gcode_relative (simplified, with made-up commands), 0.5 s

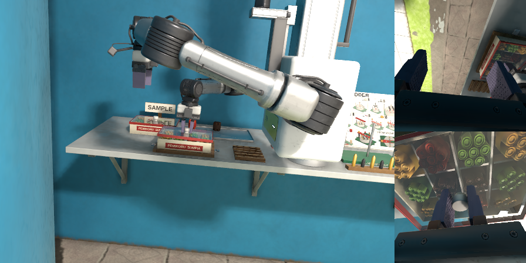R 366 -313 82, 3 3 -100, -100 1 -3, 23. L 513 -71 286, 0 0 -100, 0 -100 0, 94. Base. Camera 292 997 407, 2 -97 -24, -100 -4 8

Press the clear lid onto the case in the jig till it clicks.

T1 G91 G1 X3.3 Y4.7 Z-8.0 A-2.0 B1.1 C0.3 S0.0
